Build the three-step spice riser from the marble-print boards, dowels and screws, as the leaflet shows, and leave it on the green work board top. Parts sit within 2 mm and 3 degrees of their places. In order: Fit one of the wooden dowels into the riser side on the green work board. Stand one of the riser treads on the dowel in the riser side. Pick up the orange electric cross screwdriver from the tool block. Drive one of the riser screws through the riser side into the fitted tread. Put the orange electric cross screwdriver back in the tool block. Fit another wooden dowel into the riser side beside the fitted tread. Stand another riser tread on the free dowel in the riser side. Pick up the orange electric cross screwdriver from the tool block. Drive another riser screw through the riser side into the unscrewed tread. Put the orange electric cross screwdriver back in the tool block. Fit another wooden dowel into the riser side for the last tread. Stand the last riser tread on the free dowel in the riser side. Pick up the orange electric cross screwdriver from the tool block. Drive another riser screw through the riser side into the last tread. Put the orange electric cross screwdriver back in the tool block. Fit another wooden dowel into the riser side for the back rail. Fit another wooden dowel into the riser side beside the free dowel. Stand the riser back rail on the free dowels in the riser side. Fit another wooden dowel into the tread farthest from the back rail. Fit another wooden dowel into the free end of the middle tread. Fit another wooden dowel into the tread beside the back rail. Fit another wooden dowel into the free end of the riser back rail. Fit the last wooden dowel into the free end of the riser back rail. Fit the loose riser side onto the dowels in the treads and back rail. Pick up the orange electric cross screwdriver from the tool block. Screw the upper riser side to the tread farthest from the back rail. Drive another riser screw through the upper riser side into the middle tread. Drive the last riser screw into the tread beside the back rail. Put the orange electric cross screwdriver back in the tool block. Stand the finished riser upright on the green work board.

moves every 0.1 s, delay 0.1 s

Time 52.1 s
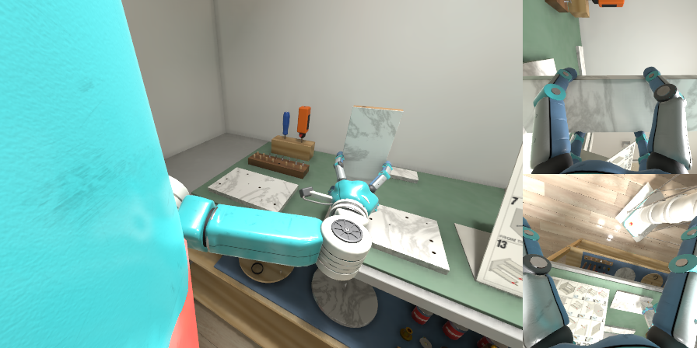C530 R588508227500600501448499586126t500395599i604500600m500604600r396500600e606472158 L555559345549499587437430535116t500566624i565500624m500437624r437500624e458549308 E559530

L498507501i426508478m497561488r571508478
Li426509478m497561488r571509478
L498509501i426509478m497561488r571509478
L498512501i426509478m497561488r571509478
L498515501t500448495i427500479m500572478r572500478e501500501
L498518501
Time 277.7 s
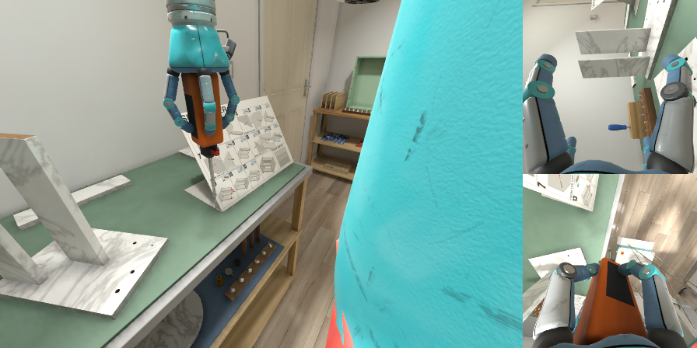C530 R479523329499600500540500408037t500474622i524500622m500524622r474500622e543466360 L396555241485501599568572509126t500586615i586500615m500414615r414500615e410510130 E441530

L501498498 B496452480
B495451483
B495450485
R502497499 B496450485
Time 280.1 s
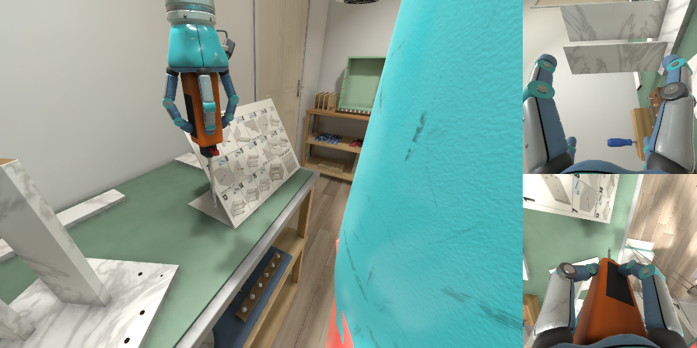C530 R479523329500600500540501409037t500474622i524500622m500524622r474500622e544466360 L396555241485501599569572509126t500586615i586500615m500414615r414500615e410510131 E441530

hold
hold
hold
hold
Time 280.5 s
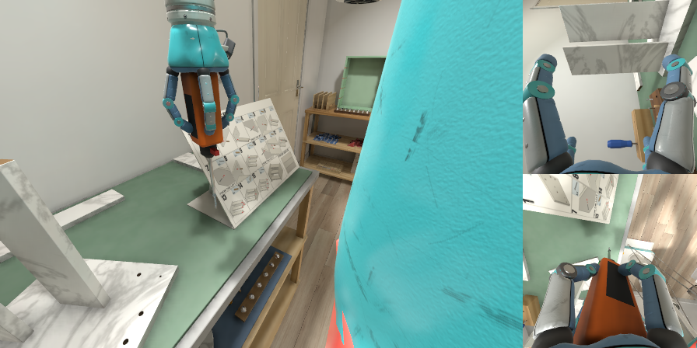C530 R479523329500600500540501409037t500474622i524500622m500524622r474500622e544466360 L396555241485501599568572510126t500586615i586500615m500414615r414500615e409510131 E441530

B500500500 E501500
E512502
E535504
E567508
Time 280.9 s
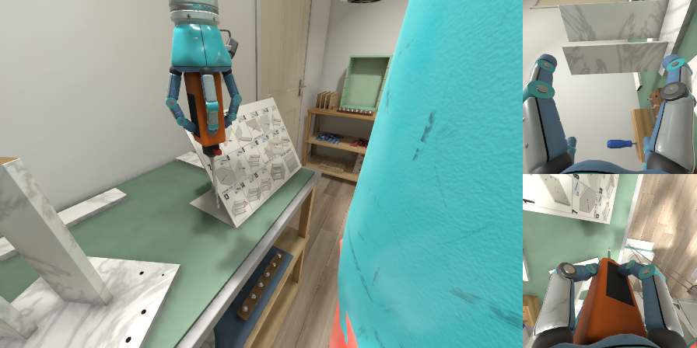C530 R481523329500600500538500408037t500474622i524500622m500524622r474500622e548466359 L396555244488501599569572508126t500586615i586500615m500414615r414500615e407510133 E442530

E599512
E626515
E644517
E651517
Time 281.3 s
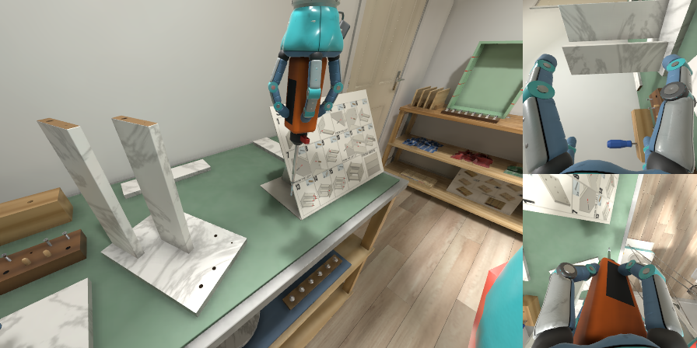C533 R525522328500600500496500400037t500474622i524500622m500524622r474500622e598465327 L412553286530501595566572478126t500586615i586500615m500414615r414500615e377508181 E467533

E648517
E633515
E609513
E576509
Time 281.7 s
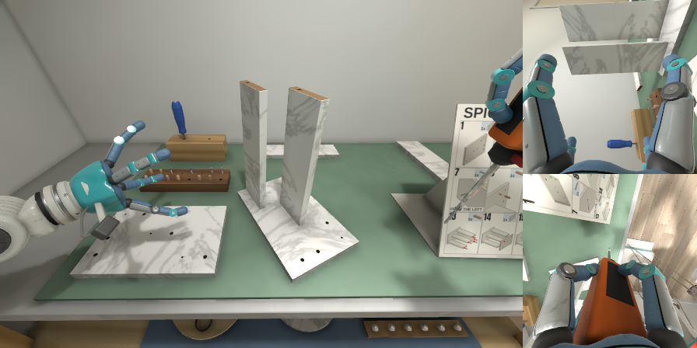C537 R579520295500600500439500421037t500474622i524500622m500524622r474500622e638464252 L463552326580501560541572444126t500586615i586500615m500414615r414500615e373507262 E503537

hold
hold
hold
hold
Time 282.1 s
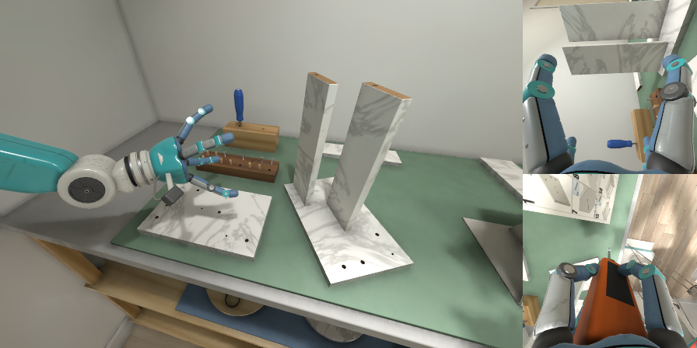C539 R591520278500600500424500435037t500474622i524500622m500524622r474500622e640463225 L483551332590501543529572437126t500586615i586500615m500414615r414500615e382506287 E514538

hold
hold
hold
L507502500499502502500t500508494i507500495m500492495r492500495
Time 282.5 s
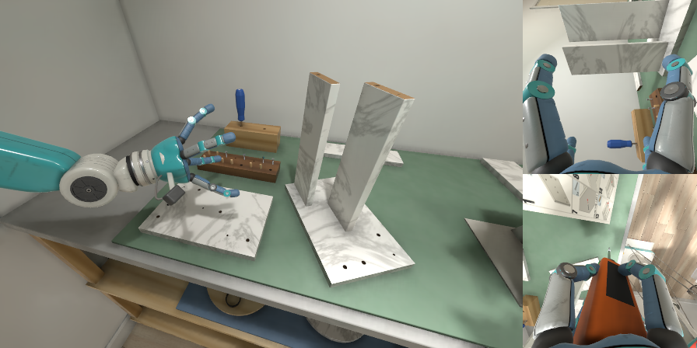C539 R591520278500600500424500435037t500474622i524500622m500524622r474500622e640463224 L483551332591501542529572437126t500586615i586500615m500414615r414500615e382506287 E514539

L515507502498503505500t500510492i510500493m500489493r489500493
L527512504496506509500
L536516506495508512500
L540518507495509513500
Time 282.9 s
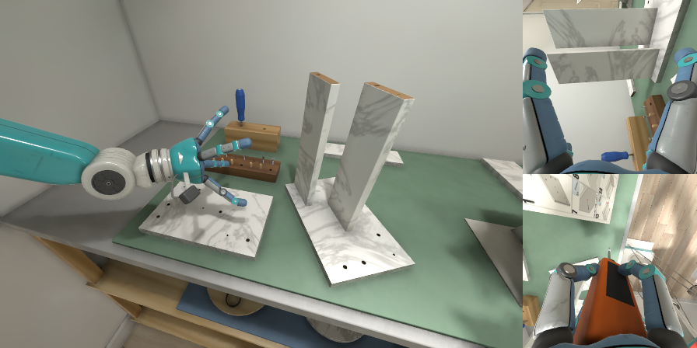C539 R591520278500600500424501435037t500474622i524500622m500524622r474500622e640463224 L492556333593511536517572433126t500595607i595500609m500404608r404500608e387507291 E514539

L538518506494509513500
L530514505495507511500
L520509503497504507500
L509504500499502504500
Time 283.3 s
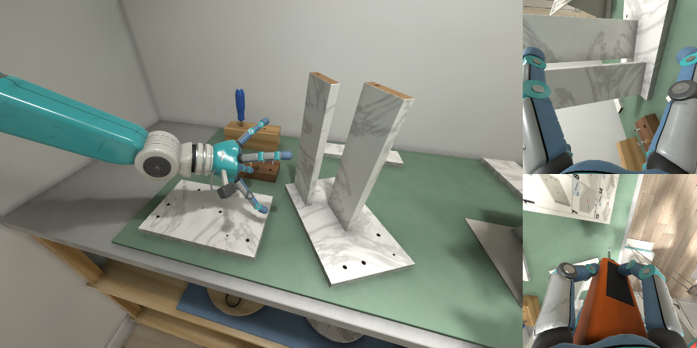C539 R591520278500600500424500435037t500474622i524500622m500524622r474500622e640463224 L507564335593529523497568427126t500596607i596500608m500403608r403500608e402504301 E514539

hold
hold
hold
L500498500
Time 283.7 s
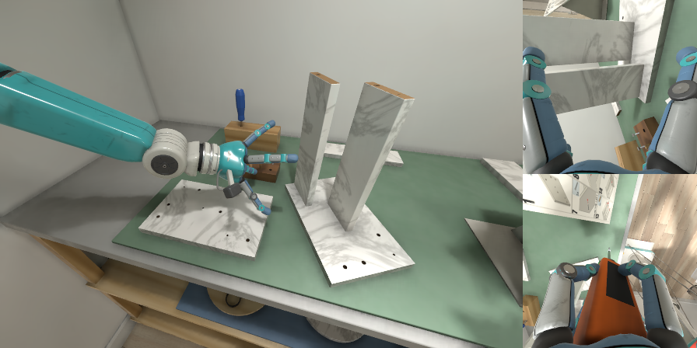C539 R591520278500600500424501435037t500474622i524500622m500524622r474500622e640463224 L508565336592531522495567426126t500596607i596500608m500403608r403500608e406503303 E514539

hold
hold
hold
L503500500500500497500
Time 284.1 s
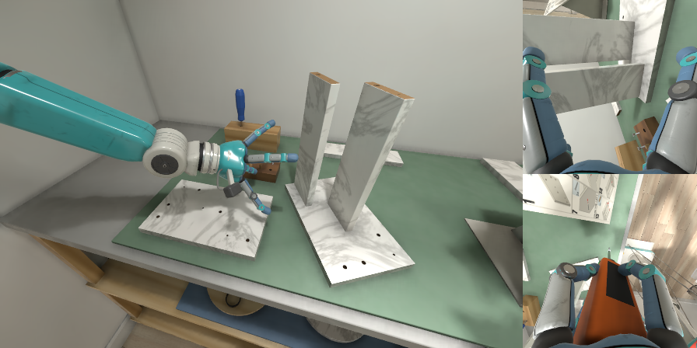C539 R591520278500600500424500435037t500474622i524500622m500524622r474500622e640463224 L508565336592531522495567426126t500596607i596500608m500403608r403500608e406503303 E514539

L507502501501501494500
L514505503502501491500
L519508505503502487500
L522509505504502485500
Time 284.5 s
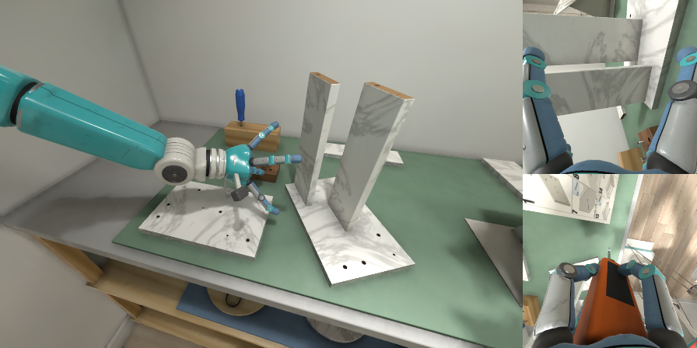C539 R591520278500600500424501435037t500474622i524500622m500524622r474500622e640463224 L513566337595521522502569427126t500596607i596500608m500403608r403500608e411506303 E514539

L524508505504502486500
L522506504502501489500
L519503503501501493500
L516501503501500497500
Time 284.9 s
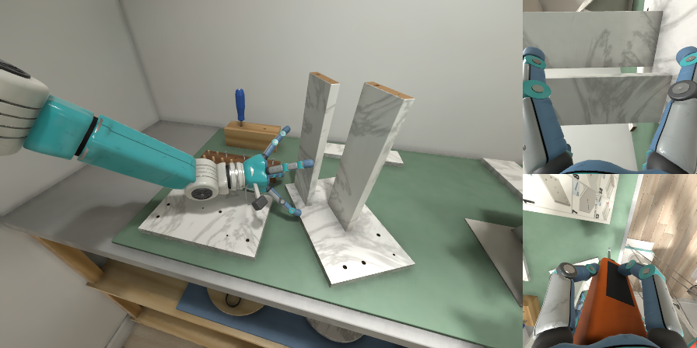C539 R591520278500600500424500435037t500474622i524500622m500524622r474500622e640463224 L522570339598501520513570430126t500596607i596500608m500403608r403500608e427516300 E514539

L514499503
L511498502
L507498501
hold
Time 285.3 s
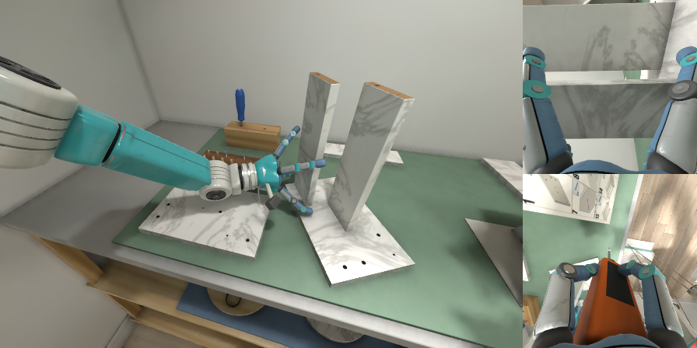C539 R591520278500600500424500435037t500474622i524500622m500524622r474500622e640463224 L528570341598500520514571431126t500596607i596500608m500403608r403500608e436518298 E514539

hold
Lt500495504i495500503m500503502
Lm500504502r501500500
Lt500495504i495500503m500504502
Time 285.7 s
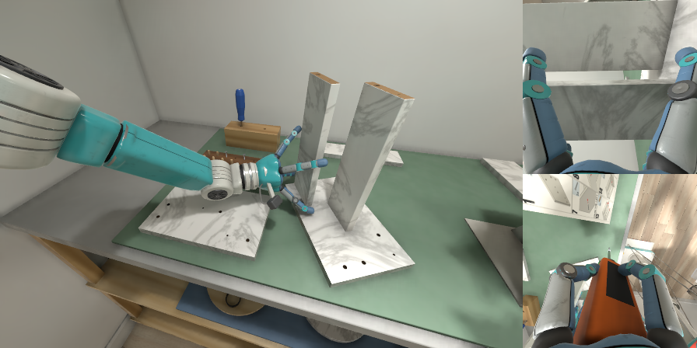C539 R591520278500600500424500435037t500474622i524500622m500524622r474500622e640463224 L529570341598500520514571431126t500594608i593500610m500405609r403500608e437518298 E514539

Lt500496504i495500504m500505503r502500501
Lt500496504i495500504m500505504r504500503
Lt500496504i495500504m500505504r505500504
Lt500494504i494500504m500505504r505500503
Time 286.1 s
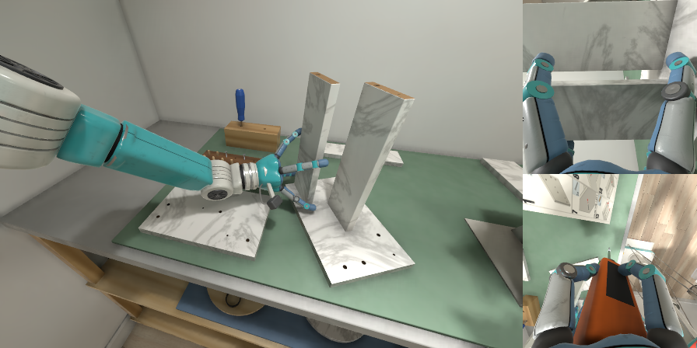C539 R591520278500600500424500435037t500474622i524500622m500524622r474500622e640463224 L529570341598500520514571431126t500588613i587500614m500411613r406500610e437518298 E514539

Lt500493505i494500504m500507504
Lt500493504i494500504m500507504r503500501
Lt500495503i494500503m500506504r503500502
Lt500495503i494500504m500504503r505500504
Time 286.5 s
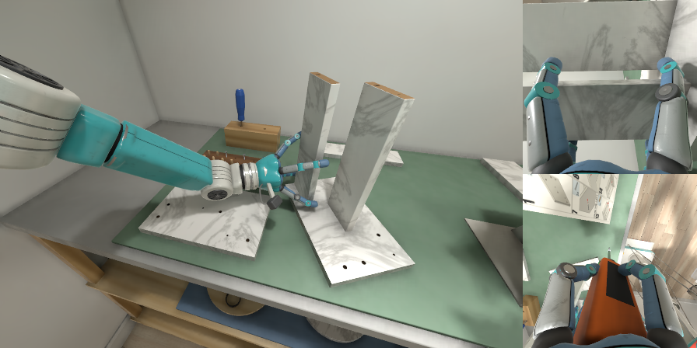C539 R591520278500600500424500435037t500474622i524500622m500524622r474500622e640463224 L529570341598500520514571431126t500581619i581500618m500418617r411500613e437518298 E514539

Li495500503m500504503r505500504
Li496500503m500505503r505500504
Lt500497501i494500502m500506503r506500504
Lt500497502i494500502m500506503r506500504
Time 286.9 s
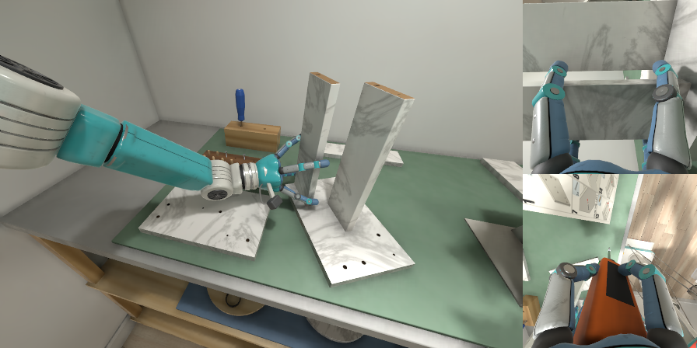C539 R591520278500600500424500435037t500474622i524500622m500524622r474500622e640463224 L529570341598500520514571431126t500577621i576500622m500423621r416500617e437518298 E514539

Li494500501m500505502r507500504
Lt500498501i494500500m500499500r506500503
Lt500497501i495500500m500499499r506500503
Lt500497500i498500500r505500502
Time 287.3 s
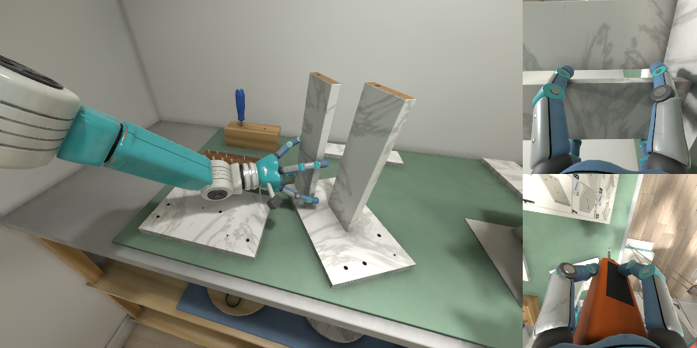C539 R591520278500600500424500435037t500474622i524500622m500524622r474500622e640463224 L529570341598500520514571431126t500574623i568500623m500425622r423500621e437518298 E514539

Li501500500r504500502
Lt500502499m500499499r504500501
Lm500498499r507500501
Lm500497499
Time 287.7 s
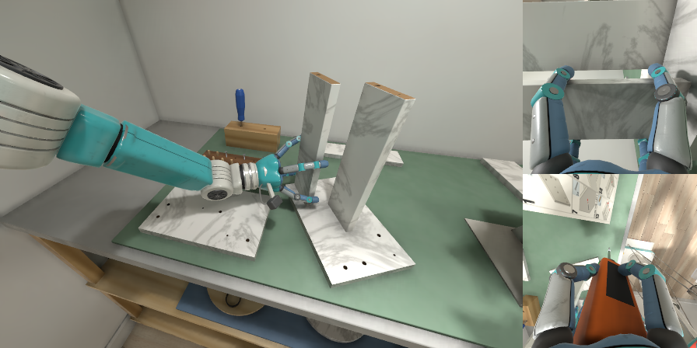C539 R591520278500600500424500435037t500474622i524500622m500524622r474500622e640463224 L529570341598500520514571431126t500573622i568500623m500425621r428500623e437518298 E514539

Lt500497502i497500501m500499500r502500501
Lt500477505i469500503m500527507r528500505
Lt500457503i441500494m500557503r558500497
Lt500445496i427500478m500575490r577500481
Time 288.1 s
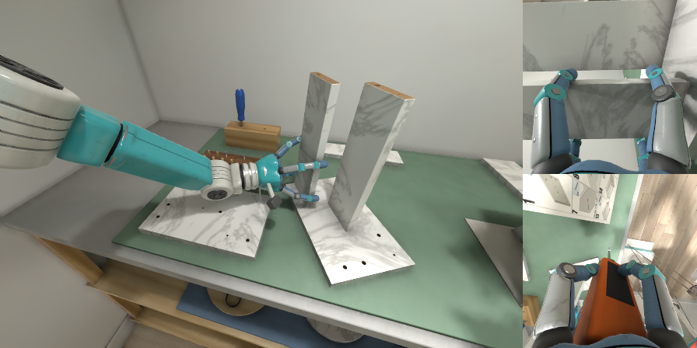C539 R591520278500600500424500435037t500474622i524500622m500524622r474500622e640463224 L528570341598500520514571431124t500566625i562500624m500429623r433500624e437518298 E514539

Lr576500479
Li430500477r574500481
Li431500477
hold
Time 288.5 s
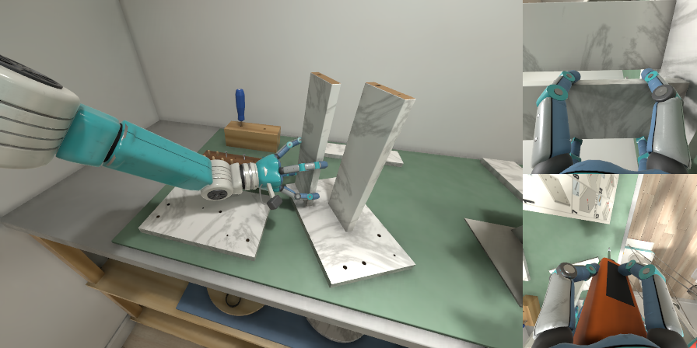C539 R591520278500600500424500435037t500474622i524500622m500524622r474500622e640463224 L529570341598501520514571431118t500563625i560500625m500432623r435500624e437518298 E514539

hold
hold
hold
Lt500451495m499570489
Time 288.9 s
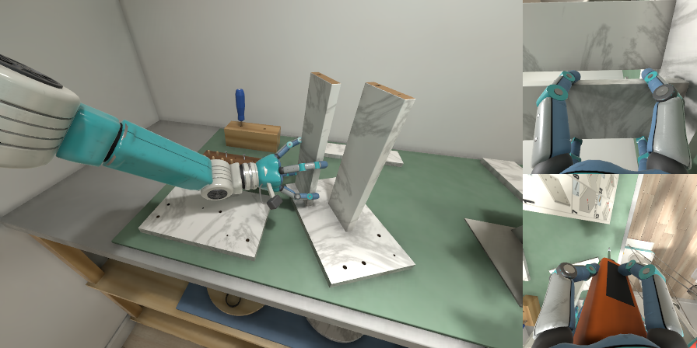C539 R591520278500600500424500435037t500474622i524500622m500524622r474500622e640463224 L529570341598501520513571431118t500563625i560500625m500432623r435500624e437518298 E514539

L499498499m499570489
Lm498570489
Lm498570489
Lm498570489
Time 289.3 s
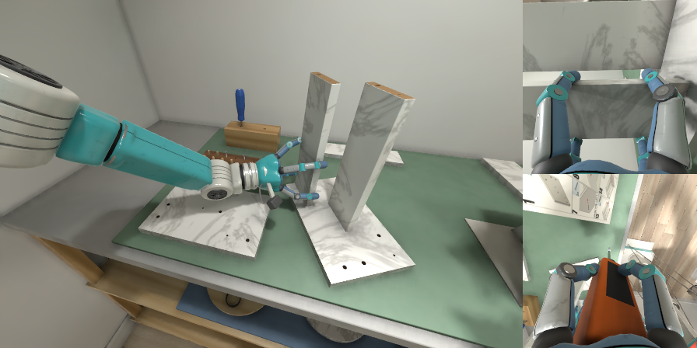C539 R591520278500600500424500435037t500474622i524500622m500524622r474500622e640463224 L529570341598501520514571431118t500563625i560500625m500432623r435500624e436518298 E514539

Lm498569489
L499497499m498569489
L499493499m497569489
L500487499502500499500m497569489
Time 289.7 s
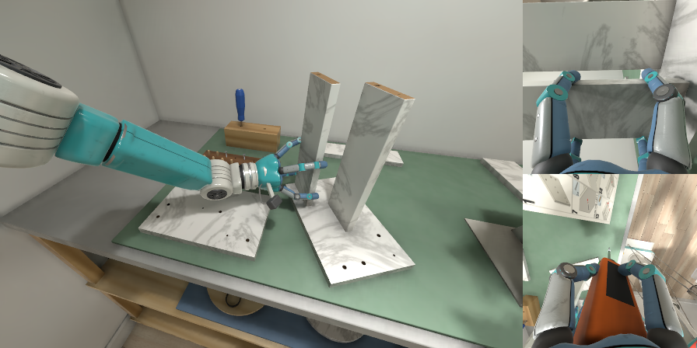C539 R591520278500600500424500435037t500474622i524500622m500524622r474500622e640463224 L528570341598501520513571430118t500563625i560500625m500432623r435500624e436518298 E514539

L500474499507500500500m497569489e485486511
L500461499513500501500m497569489e477479515
L500449498519500502500m497569489
L500447497523500503500m497569489
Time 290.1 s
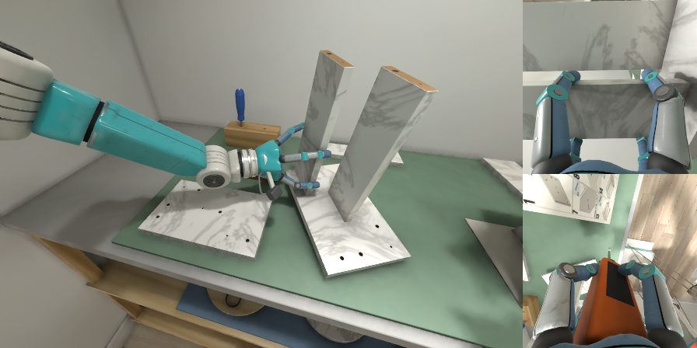C539 R591520278500600500424500435037t500474622i524500622m500524622r474500622e640463224 L528559341598501520511581442118t500563625i560500625m500432623r435500624e429513302 E514539

L501447496527500504500m496569489
L501452493529500504500m496569489
L501459490530500504500m496569489
L501466489530500505500m496569489
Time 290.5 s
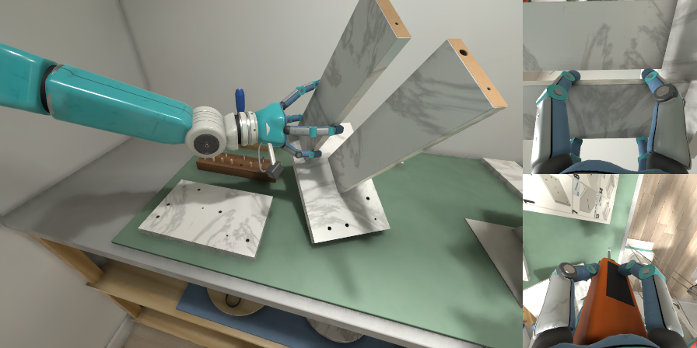C539 R591520278500600500424500435037t500474622i524500622m500524622r474500622e640463224 L529539339598501521503598482118t500563625i560500625m500432623r435500624e417506305 E514539

L502473487531500505500m496569489
L503480485531500505500m496569489r574500481
L504487483531500505500m496569489
L504491481531500505500m496568489
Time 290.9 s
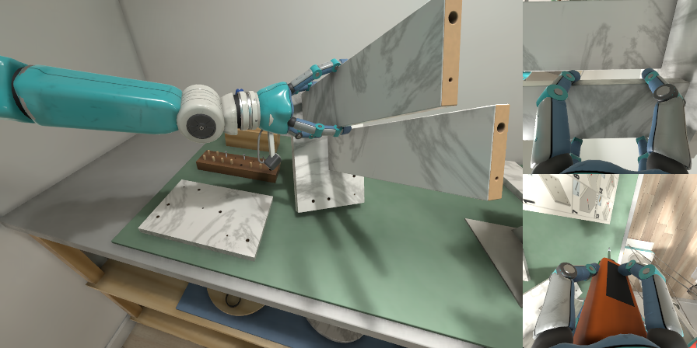C539 R591520278500600500424500435037t500474622i524500622m500524622r474500622e640463224 L530531334598502521492595529118t500564625i560500625m500432623r435500624e411510301 E514539

L503495480530500505500m495568489
L504498479531500505500m495568489
L504498479530500505500m495568489r574500480
L504497478529500505500m495568489
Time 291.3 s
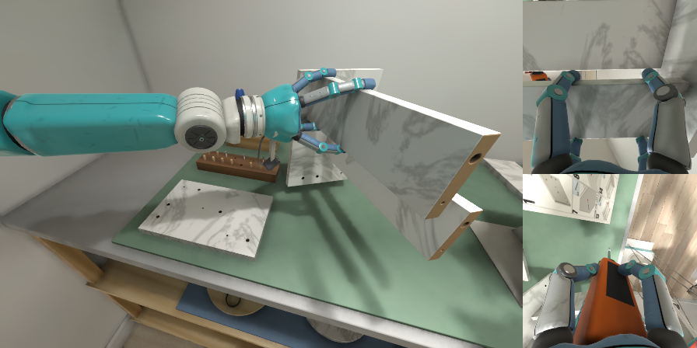C539 R591520278500600500424500435037t500474622i524500622m500524622r474500622e640463224 L531530326598501521484571569118t500564625i560500625m500432623r435500624e411520294 E514539

L505497477530499505500i431500478m495568489
L505497476531499506500m495568489
L505496475532500506500m495568489r574500480
L505496476532500506500m495568489
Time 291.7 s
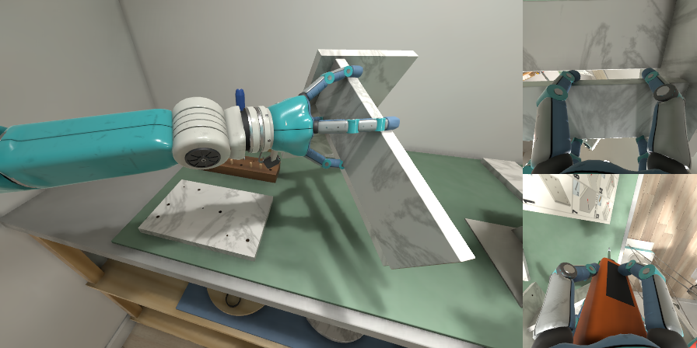C539 R591520278500600500424500435037t500474622i524500622m500524622r474500622e640463224 L533530317597502523478532592118t500564625i560500625m500432623r435500624e412528287 E514539

L505497477532500506500i432500478m495568489
L505497477533499507500t499451495m495568489
L505500478534499507500t499451495m495568489
L504504480534500507500t499451495m495568489
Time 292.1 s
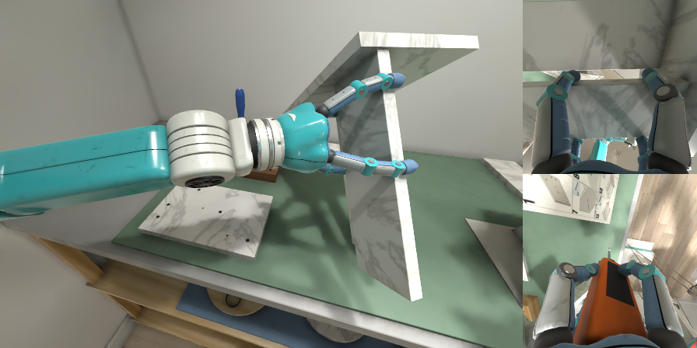C539 R591520278500600500424500435037t500474622i524500622m500524622r474500622e640463224 L536531308597501524476484596118t500564625i560500625m500432623r435500624e413532281 E514539

L504511481533500507500t499451495m495568489
L504517483532500507500t499451495m494568489
L503521486526500506500t499451495m494568489
L502520490520500504500t499451495i432500479m494568489
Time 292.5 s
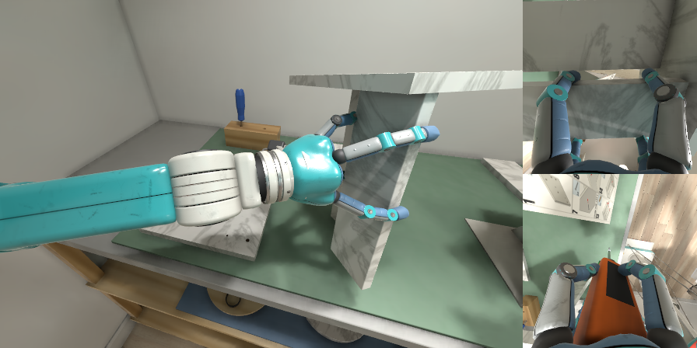C539 R591520278500600500424500435037t500474622i524500622m500524622r474500622e640463224 L538538301597501525480441578118t500564625i560500625m500432623r435500624e414537276 E514539

L500516494512499502500t499451495m494568489
L500511496507499501500t499451495i433500479m494568489
L500506497504500500500t499451495m494568489
L499502499t499451495m494568489r575500480
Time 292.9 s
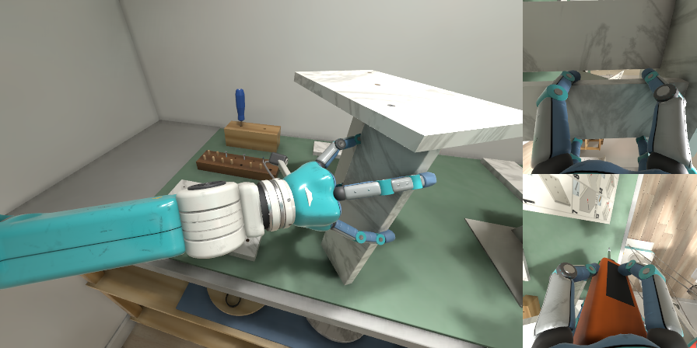C539 R591520278500600500424500435037t500474622i524500622m500524622r474500622e640463224 L538545299597501526482429569118t500563625i560500625m500432623r435500624e416541269 E514539

Lt499451495m494568489
Lt499451495m494568489
Lt499451495m494568489
L500500500t499451495m494568489
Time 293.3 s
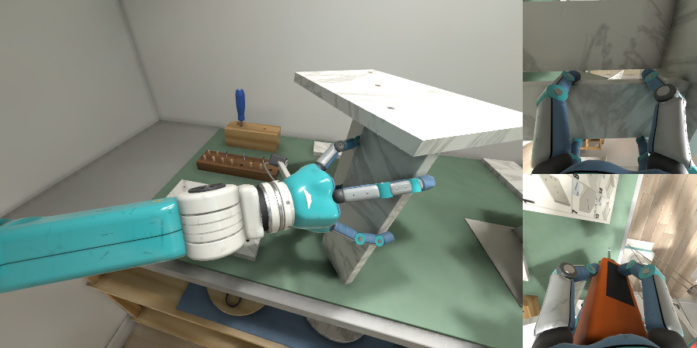C539 R591520278500600500424501435037t500474622i524500622m500524622r474500622e640463224 L538545299597500526482429568118t500563625i560500625m500432623r435500624e416541269 E514539

Lt499451495m494568489
Lt499451495m493568489
Lt499451495m493568489
Lt499451495i433500480m493568489
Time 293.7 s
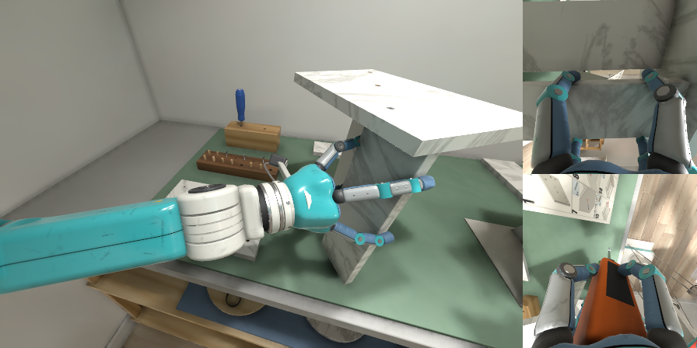C539 R591520278500600500424501435037t500474622i524500622m500524622r474500622e640463224 L538545299597500526482429568118t500563625i560500625m500432623r435500624e416541268 E514539

R500496499 Lt499451495m493568489
R499490500500499500500 Lt499451495m493568489
R498481501500497500500 Lt499451495m493568489
R497467503500495500500 Lt499451495i434500480m493568489
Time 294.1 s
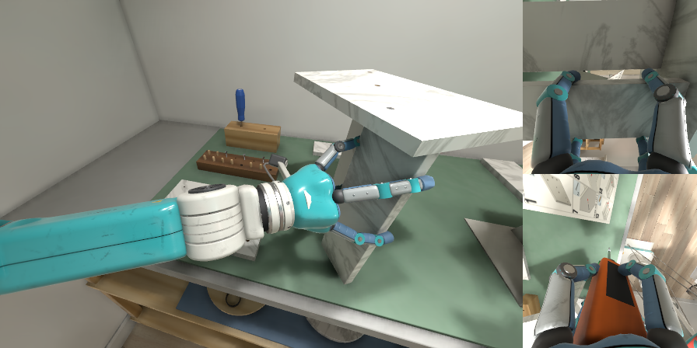C539 R591517278500600500425500434037t500474622i524500622m500524622r474500622e640462224 L538545299597500526482429568118t500563625i560500625m500432623r435500624e416541268 E514539

R495454504500493500500 Lt499451495m493568489
R494444505500491500500 Lt499451495m493568489
R494441506500491500500 Lt499451495m493568489
R495440505500491500500 Lt499451495m493568489
